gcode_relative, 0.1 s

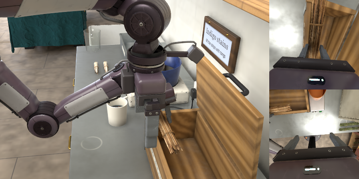R 503 -98 416, 0 0 -100, 0 -100 0, 110. L 618 196 209, 25 2 -97, 97 5 25, 39. Camera 408 -570 749, 14 87 -47, 99 -15 1

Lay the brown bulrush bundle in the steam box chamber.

T1 G91 G1 X0.0 Y-0.4 Z0.0
T2 G91 G1 X17.2 Y-12.2 Z-0.1 A-0.1 B0.4 C-0.9 S19.7
